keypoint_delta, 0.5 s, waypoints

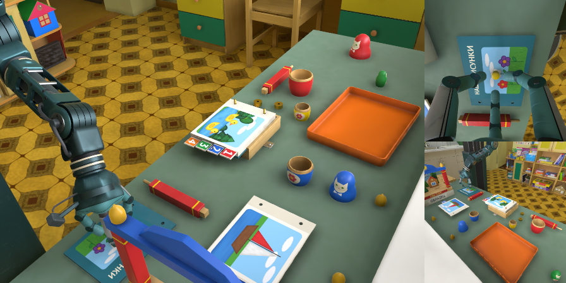R -251 626 504, 2 100 -2, -39 3 92, 39, tips 0 -28 152, 24 14 152, -24 14 152. Base. Camera 670, -5 63 78, 100 7 0

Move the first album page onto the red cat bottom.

R480424546574448398538522498t500467500i528516500m472516500 B500500500
